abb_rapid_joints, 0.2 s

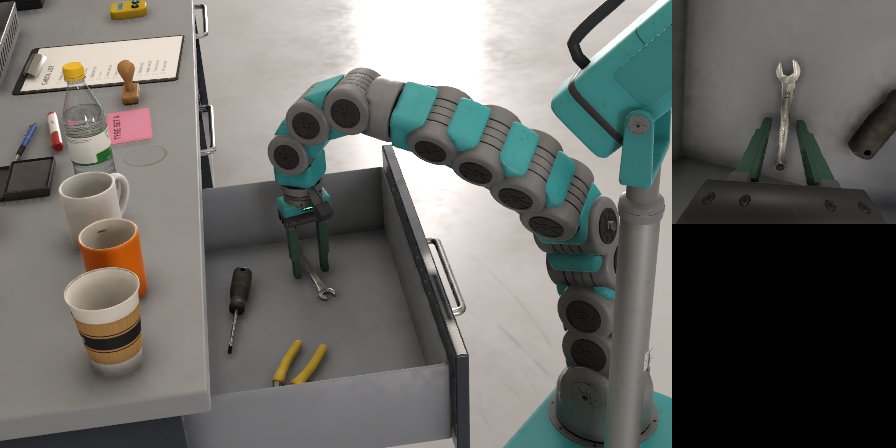R joints -2 5 -14 15 28 33 47, 497 207 13, 0 0 -100, 53 85 0, 36. Torso joints 189. Camera -539 1345 1044, 55 -65 -53, -79 -61 -7
MoveAbsJ [-1.6,5.2,-14.1,15.2,27.6,33.5,47.1], vmax, fine, tool0;
g_MoveTo 36.3;
Set_torso [189.1];

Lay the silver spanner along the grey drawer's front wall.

g_MoveTo 0.3;
